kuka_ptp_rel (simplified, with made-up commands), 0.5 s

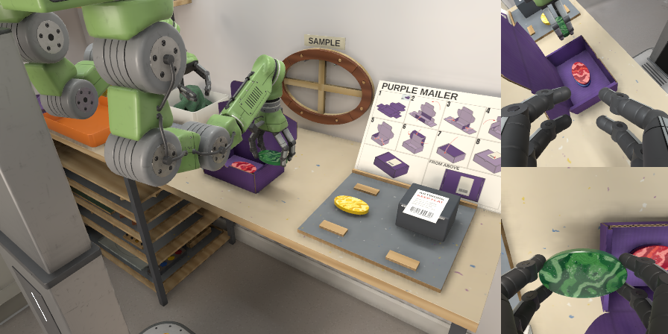R joints -8 -14 71 53 55 -142 -27, 499 -143 124, 1 -1 -100, -1 100 -1, 81, tips 19 -51 147, 18 47 147, -18 45 146, -18 -46 146. L joints 17 15 79 6 112 -160 33, 541 182 248, -14 -66 -74, -85 47 -25, 30, tips 18 23 146, 18 -23 146, -18 -23 146, -18 22 146. Torso joints 762. Base. Camera -288 -741 682, 65 56 -51, 63 -78 -7

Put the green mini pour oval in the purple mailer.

R: PTP_REL {A1 -12.62, A2 12.65, A3 -5.05, A4 -10.14, A5 -3.29, A6 4.75, A7 9.26}
R: GRIP(66.5)
L: PTP_REL {A1 1.78, A2 5.49, A3 -7.02, A4 -0.83, A5 7.48, A6 4.00, A7 10.90}
L: GRIP(30.0)
SET_torso({t1 -5.2})
